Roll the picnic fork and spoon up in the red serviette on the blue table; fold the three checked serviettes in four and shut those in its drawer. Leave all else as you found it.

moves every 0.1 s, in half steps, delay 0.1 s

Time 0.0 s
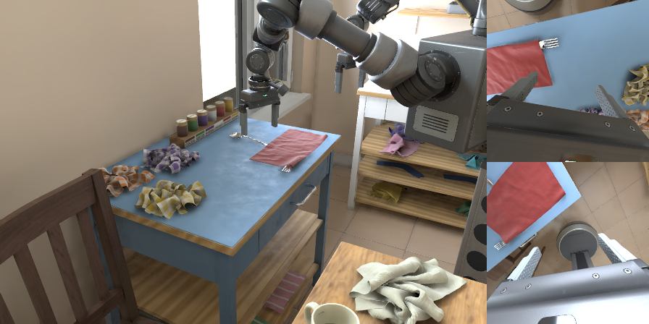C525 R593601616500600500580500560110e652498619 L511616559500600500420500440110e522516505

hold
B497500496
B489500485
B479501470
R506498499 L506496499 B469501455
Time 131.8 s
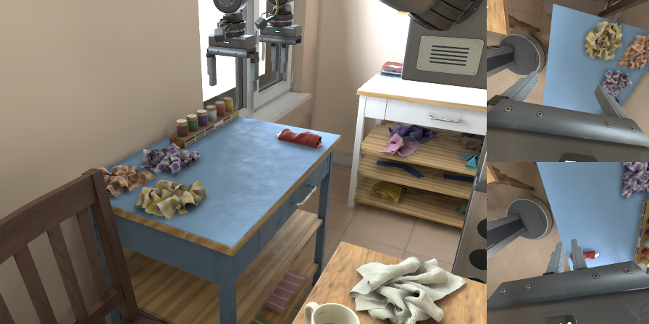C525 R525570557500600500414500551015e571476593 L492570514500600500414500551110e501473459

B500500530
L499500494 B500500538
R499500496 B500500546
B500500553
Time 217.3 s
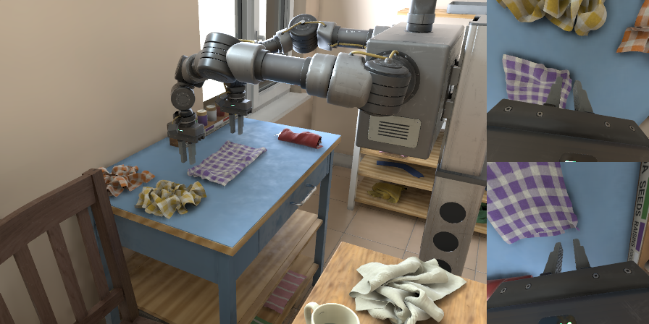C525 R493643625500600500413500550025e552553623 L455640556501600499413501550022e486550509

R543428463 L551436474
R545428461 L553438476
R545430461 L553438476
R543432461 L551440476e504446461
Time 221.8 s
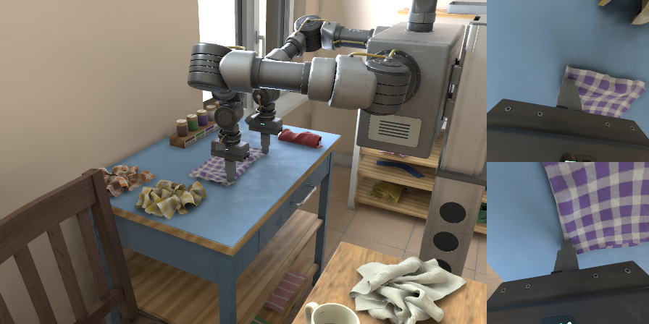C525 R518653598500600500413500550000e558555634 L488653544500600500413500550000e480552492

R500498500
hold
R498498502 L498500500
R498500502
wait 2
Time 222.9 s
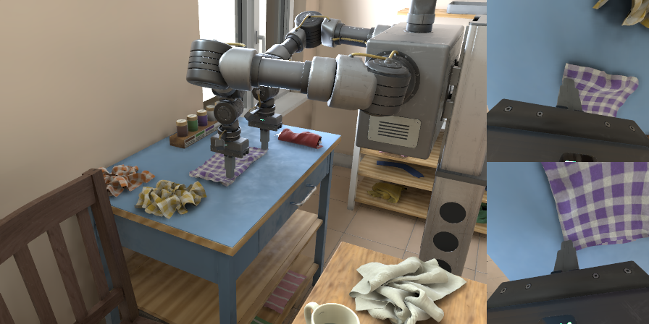C525 R518648598500600500413500550001e558550634 L488648544500600501414499551000e480549491

R489430518 L475432498
R489432518 L474432500e508448489
R489430518 L473430498
R492434515 L477434497
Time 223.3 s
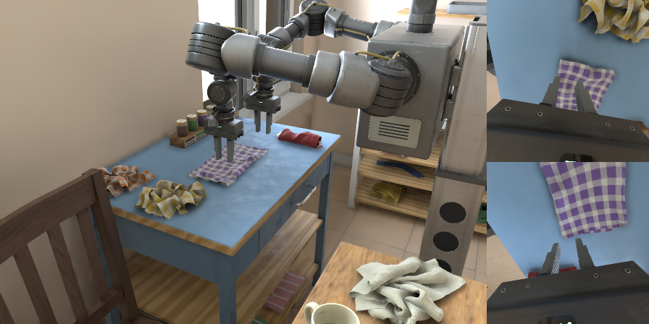C525 R516633601500600500413500550030e561540636 L483633544500600501414499551030e481539487

R495458509 L486458498
hold
hold
hold
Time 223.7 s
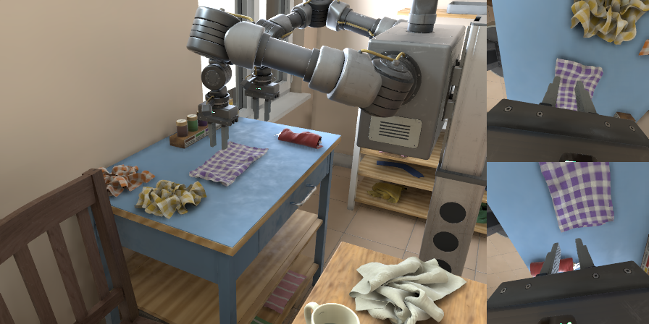C525 R515624603500600500413500550030e563534636 L480624543500600501414499551030e483533485

hold
hold
hold
R500502502
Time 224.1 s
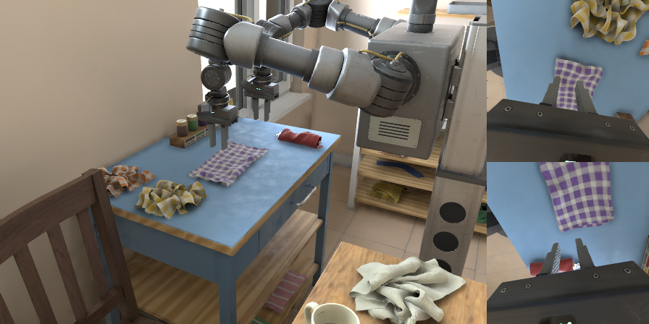C525 R515624603500600500413500550030e563534636 L480624543500600501414499551030e483533486

hold
R502500500
hold
hold
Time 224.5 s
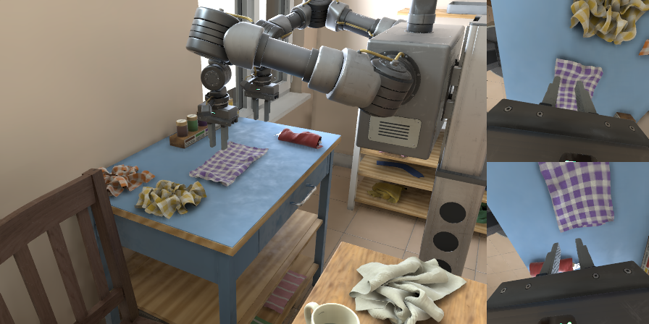C525 R515624604500600500413500550030e563535636 L480624543500600501414499551030e483533486

R512496512 L498506502500514500520
R522492523e522486525 L496512503500528500500
R529490528 L495514505502534500500
R529490528 L495512505502536502500
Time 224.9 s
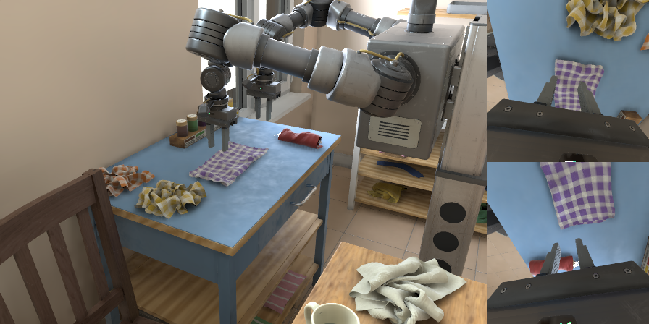C525 R517623606500600500413500550030e565533638 L479625543500600501419499559048e482534486

R529492528 L494514503500536502500
R527490528 L494514503500534500500
R527490528 L495514505502534500500
R529490528 L495514505502534500500
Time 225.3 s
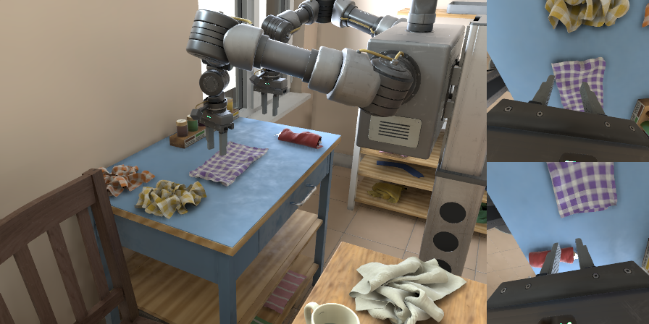C525 R523621612500600500413500550030e571531645 L478628544500600501438499578050e482535487

R528490526 L494514503502534500500
R526490526e529478520 L496514503500534502500e503498508
R527492528e530470514 L497514505500534502500e502498510
R529492528e531476517 L495512505502534500500e501502508
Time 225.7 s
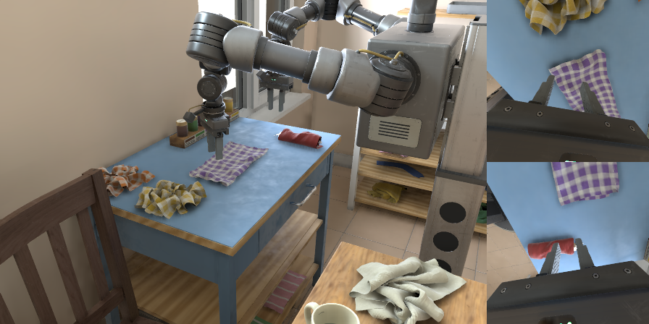C525 R528619617500600500413500550030e577529650 L477631545500600503457498590050e482536488

R531490528e532488521 L494514503502534500500
R529490528e532492521 L495514505502534502500
R527492528e532494521 L495514505500536502500
R526492526e529494520 L494514503500536500500
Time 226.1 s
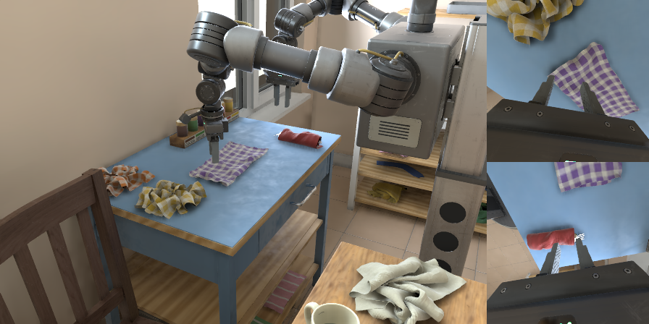C525 R535617624500600500413500550030e584525654 L476634546500600503484497599050e482536490

R517494516 L494514503502534500500
L494514503502534500500
L494516503502534500500
L495514505502534500500
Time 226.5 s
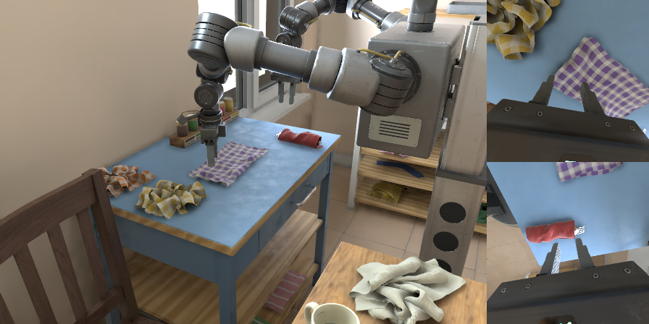C525 R539616628500600500413500550030e588525657 L475637547501600504508496600050e482537491

L495514505500534502500
L495514505500534502500e496520501
L495514505502534500500
L494512501502532500500
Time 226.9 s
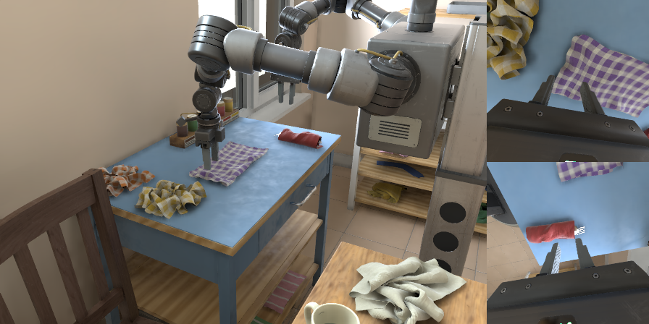C525 R539616628500600500413500550030e588525657 L473641548502600504536496593050e482540493

L496508501500520500500
L500502500
hold
hold
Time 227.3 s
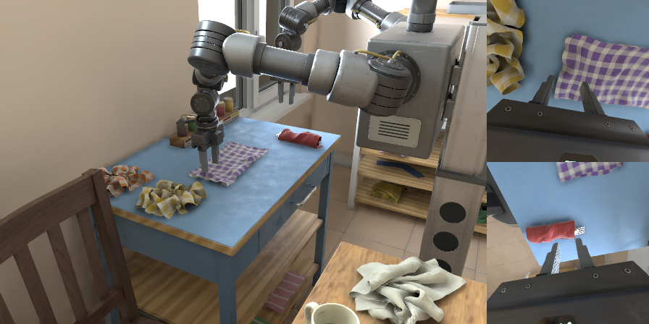C525 R539616628500600500413500550030e588525657 L473643548503600504550495586050e482541493

L500520500
L500538500
L500546500502500500500
L500542500502500502500
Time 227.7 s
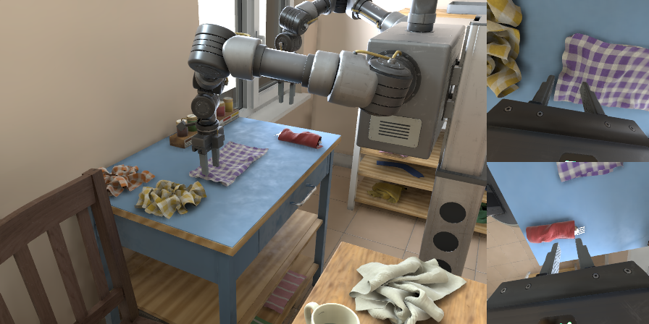C525 R539616627500600500413500550030e588525657 L473647548503600504550495587050e482544494

L500528500
hold
hold
hold
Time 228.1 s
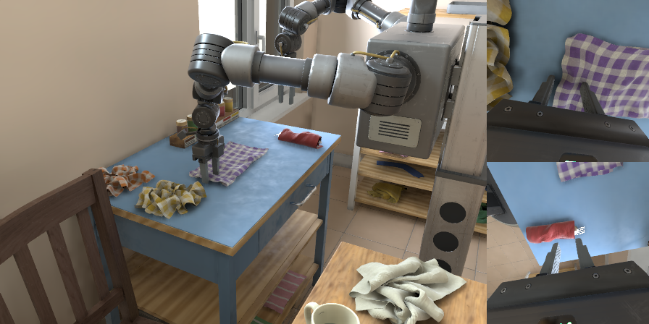C525 R539616627500600500413500550030e588525657 L472653548502600505550495587050e481549495

hold
L500502500
L500504500
L502506500
hold
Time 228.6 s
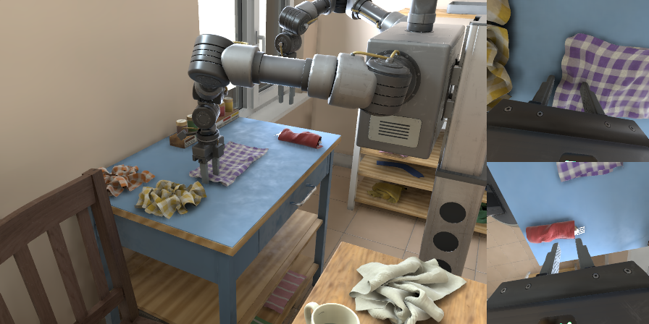C525 R539616628500600500413500550030e588525657 L472653549502600505550495587050e481549495

L500504500
hold
hold
L502506500500500500495
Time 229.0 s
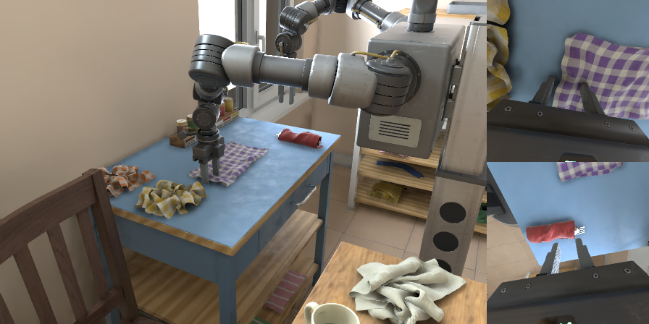C525 R539616627500600500413500550030e588525657 L473653549502600505550495587050e481549495

L502504502
L503504504502500498490
L505504507
L505504507502500500494
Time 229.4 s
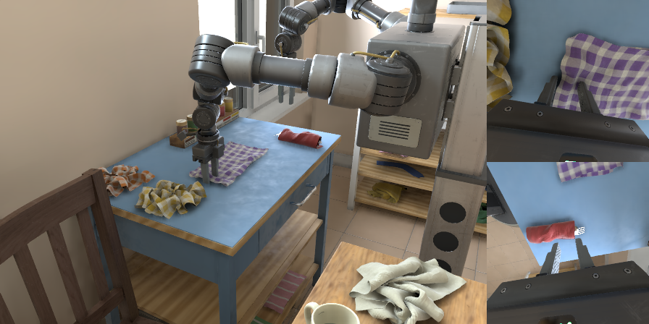C525 R539616627500600500413500550030e588525657 L472653548502600504550496587040e481549495

L505504509502500500500
L505502507502500498493
L505504507
L503504506502500500495
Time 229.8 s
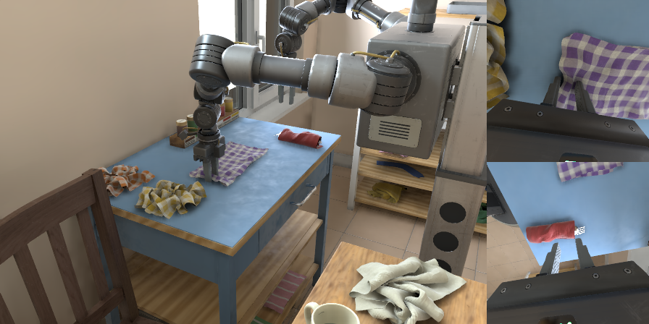C525 R539616627500600500413500550030e588525657 L473653549502600504550495587029e481549496

hold
L503504504502500500494
L503504506
L503504504500500500494
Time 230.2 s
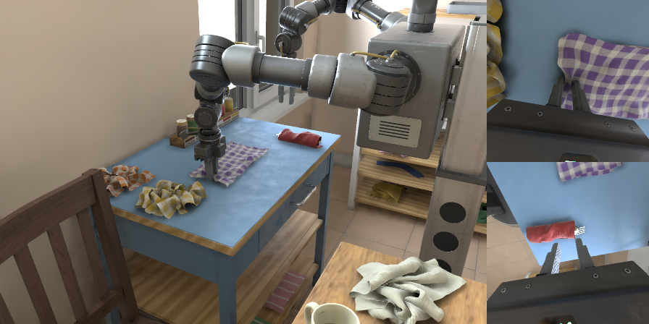C525 R539616628500600500413500550030e588525657 L474653550502600505550495586018e481550496

L503504504
L502504502500500498494
L503504504500500498494
L502504502
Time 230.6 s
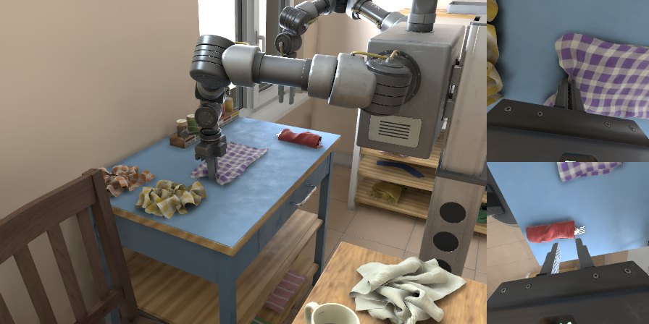C525 R539616628500600500413500550030e588525657 L474653551502600505550494586003e482550497

hold
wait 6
L500500502
L502498502
L503486504
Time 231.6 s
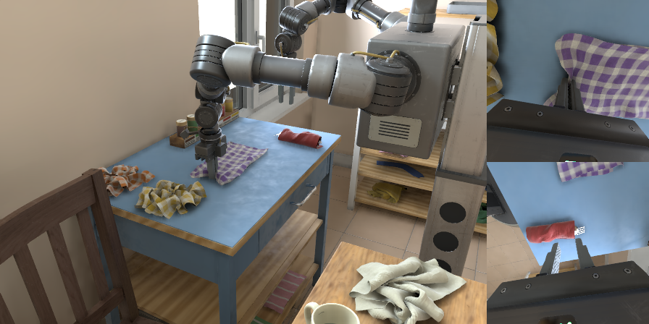C525 R539616627500600500413500550030e588525657 L474653551502600505550495586003e482550497

L503472506
L505462507
L507462509
L509460517
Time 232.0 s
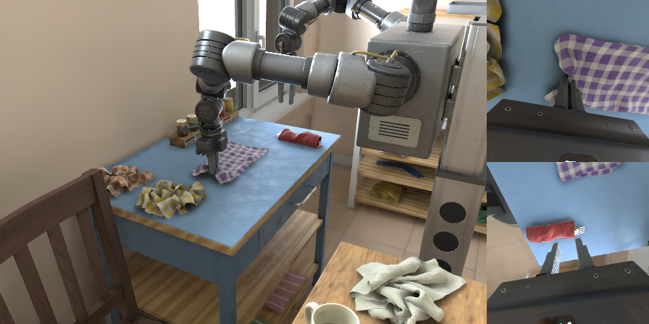C525 R539616628500600500413500550030e588525657 L475648553503600505550495586003e482546497

L512460522
L512456524
L514460522
L508474515
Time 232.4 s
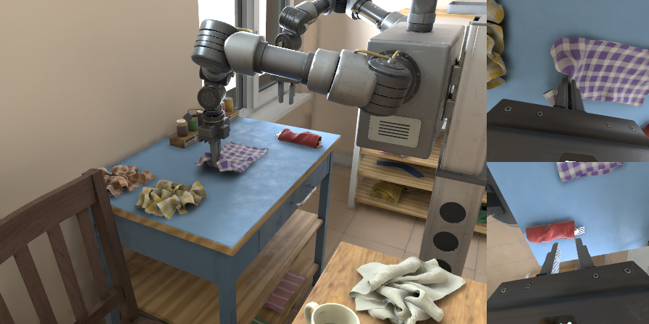C525 R539616628500600500413500550030e588525657 L477640557503600505550495586003e484541499

L503492506
hold
hold
hold
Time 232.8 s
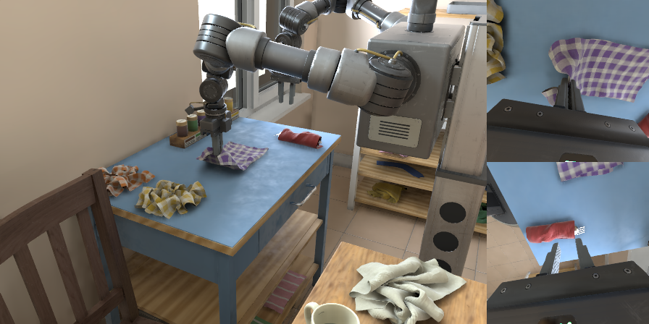C525 R539616628500600500413500550030e588525657 L478636559503600505550495586003e485539501

hold
L511480519498500500500
L520462537494500503500
L523454547493500505500
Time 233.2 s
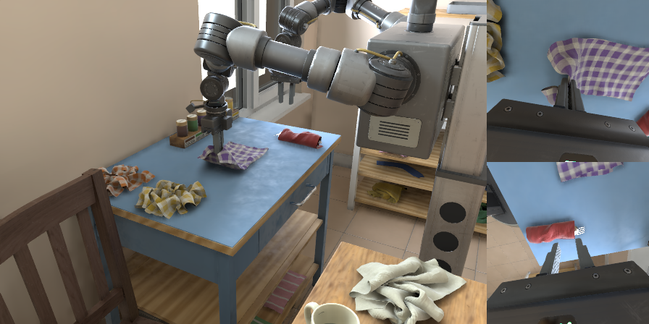C525 R538616627500600500413500550030e588525657 L480634561503600504550495587003e485538502

L525458547494500503500
L525470547496500503500
L526480549
L526488551
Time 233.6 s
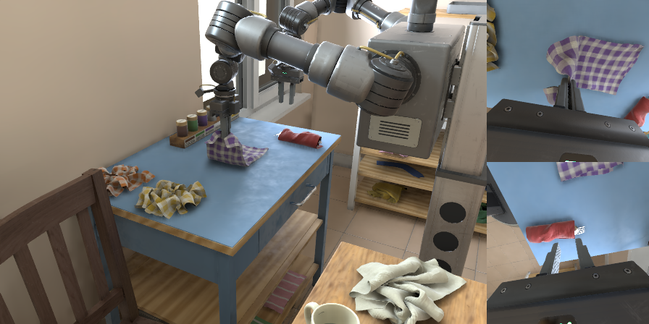C525 R539616628500600500413500550030e588525657 L484626570500600500550500587003e491533513

L526490553e530496548
L526502553e530506550
L526514551e530514550
L528522550
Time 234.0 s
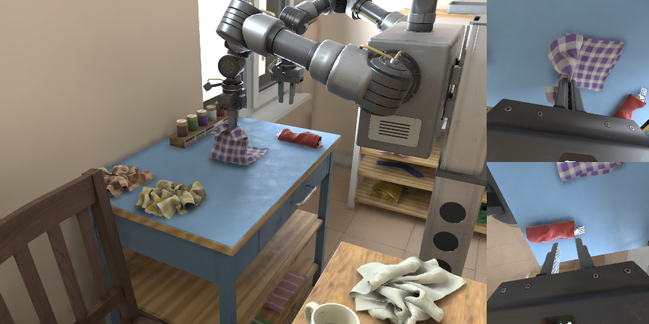C525 R539616628500600500413500550030e588524657 L491625583500600500550500587003e498533524

L526522551
L523530543
L517536534
L515538530
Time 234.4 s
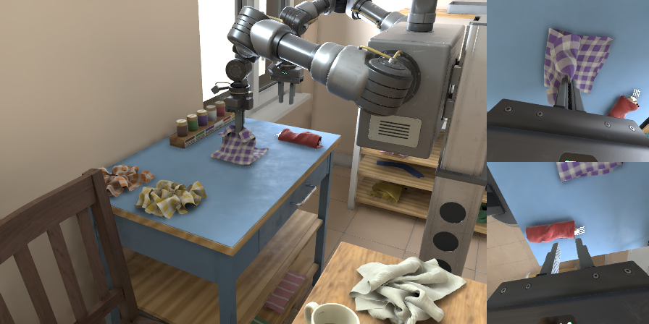C525 R539616628500600500413500550030e588525657 L496631593500600500550500587003e504538534

L514536528
L509524519
hold
hold
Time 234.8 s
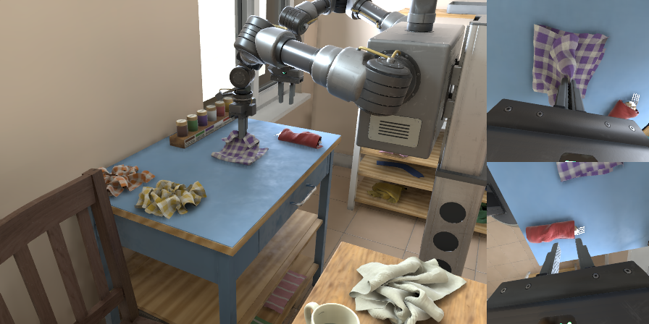C525 R539616628500600500413500550030e588525657 L498638598500600500550500587003e508545540

hold
hold
hold
hold
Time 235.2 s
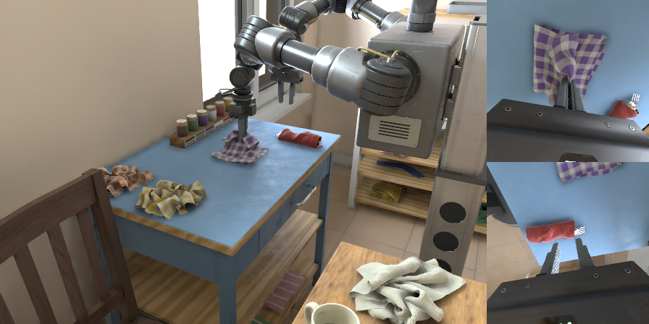C525 R539616627500600500413500550030e588525657 L498637597500600500550500587003e508545540

hold
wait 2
L505514505
L508530513
L511538517500502498500
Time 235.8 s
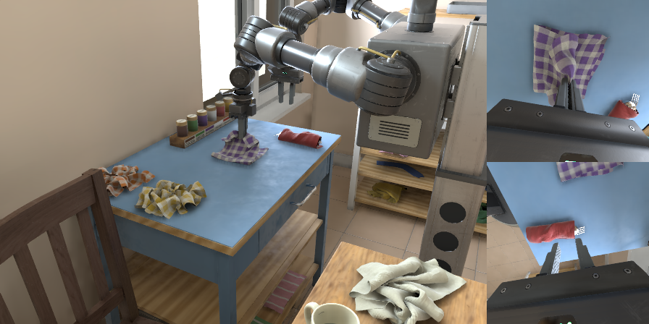C525 R539616627500600500413500550030e588525657 L498638598500600500550500587003e509545540

L506534515
L506530511
L505526507
L505524505
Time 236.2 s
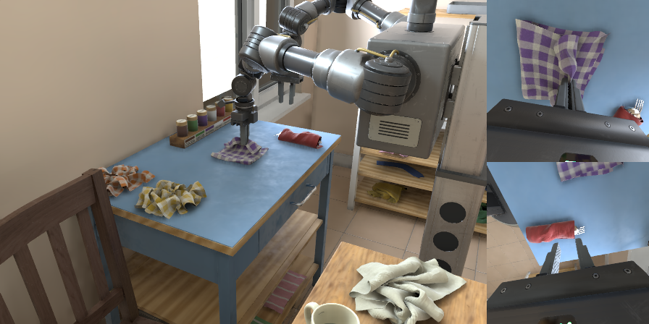C525 R539616628500600500413500550030e588525657 L500646601501600500551500586003e512552544

L503522508504500499522e498530498
L508514513513500492500e472524478
L511504517524500486540e447510456
L513492520532500483540e436504441
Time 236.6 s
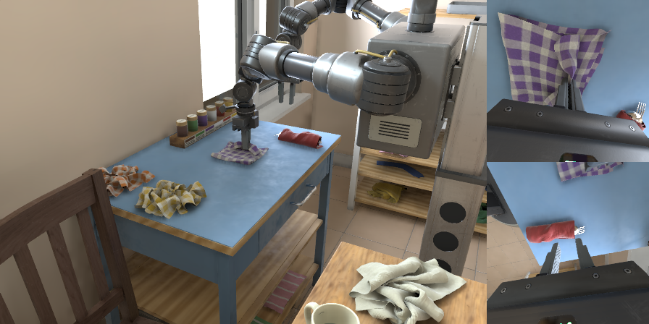C525 R539616628500600500413500550030e588525657 L502651603503600504551495586004e511557543

L514486524533498481540
L516486526533500479540
L514482524531500481528
L508488515521500489500
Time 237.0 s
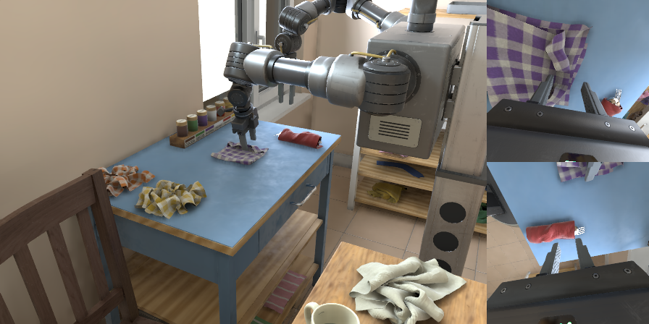C525 R539616627500600500413500550030e588525657 L505648608516595527548468582061e499560531

L503494506
hold
L502500502
hold
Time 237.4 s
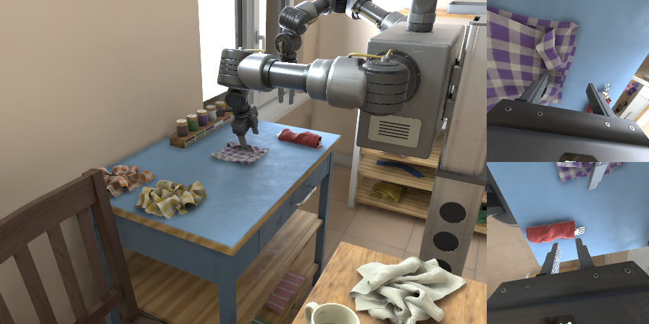C525 R539616627500600500413500550030e588525657 L506647610521591535546459579075e495561527

hold
hold
hold
L495478493493498505485
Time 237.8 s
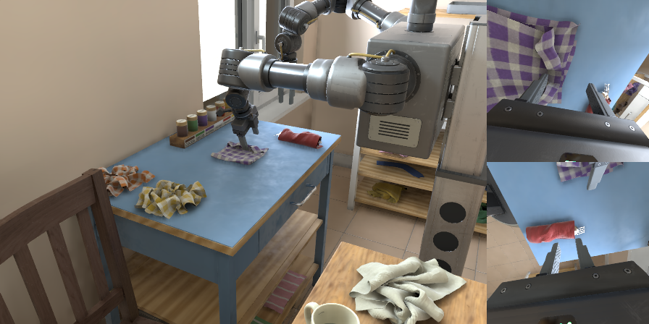C525 R539616628500600500413500550030e588525657 L506647610521591535546459579075e496561527

L487460482485498508460
L478466463483498509460
L469486446483500509500
L462494437483500509500
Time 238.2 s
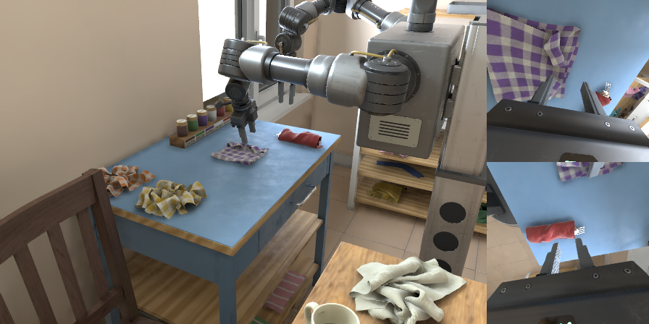C525 R539616628500600500413500550030e588525657 L503641606516595528547468582045e496555528

L462494435483500509500
L464494435483500511500
L466494438483500511500
L472504448485500508500
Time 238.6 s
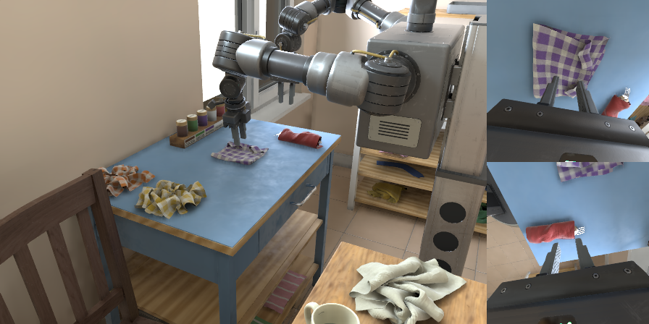C525 R539616627500600500413500550030e588525657 L496640594511598518548479585034e494550523

L477518459489502506500
L481524467491500505500e500500500
L481522469491500505500
L489512481492500503500
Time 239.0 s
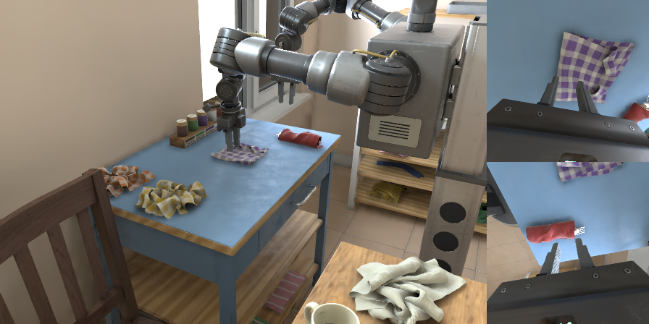C525 R539616628500600500413500550030e588525657 L490643583504600507550492586034e492548521

L497504492
hold
hold
L500516502
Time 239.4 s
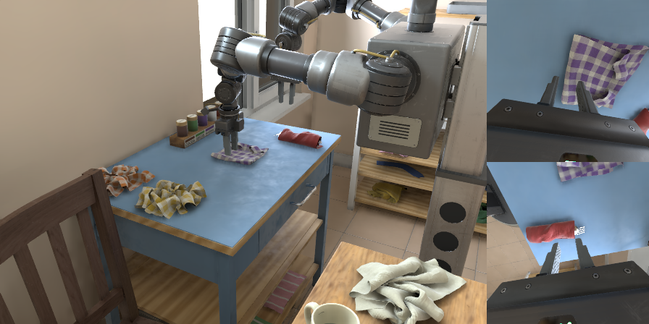C525 R539616628500600500413500550030e588525657 L488644580503600504550495587034e493549522

L501530504502500500500
L501538504502502500500
L499536504
L500522502
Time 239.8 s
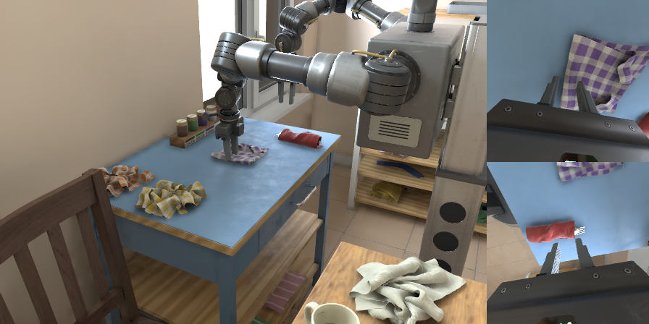C525 R539616628500600500413500550030e588525657 L488650581503600505550494586034e493552523

hold
hold
L500500500
hold
L500504500
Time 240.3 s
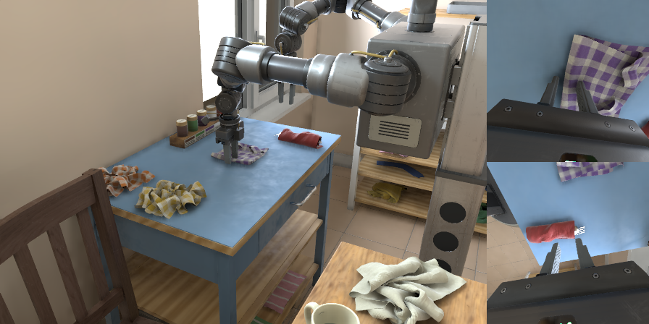C525 R539616628500600500413500550030e588525657 L488653581503600505550494586034e493555523

L500504500
L500504500
L500504500
L500506500
